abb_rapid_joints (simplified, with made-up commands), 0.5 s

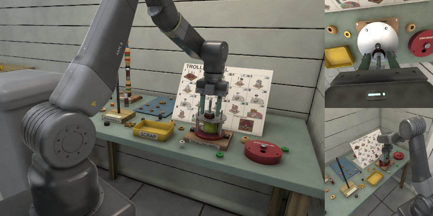R joints -1 41 77 0 62 -15, 600 -56 126, 0 0 -100, 28 -96 0, 48. Torso joints 362. Base. Camera -113 -454 417, 70 63 -33, 67 -74 2
MoveAbsJ [-1.0,40.9,76.9,-0.1,62.3,-15.2], v10, fine, tool0;
g_MoveTo 47.6;
Set_torso [361.8];
Set_base [0.0,0.0,0.0];

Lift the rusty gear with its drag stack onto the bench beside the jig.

MoveAbsJ [-0.9,41.4,77.2,-0.1,61.5,-15.2], v20, fine, tool0;
g_MoveTo 7.6;
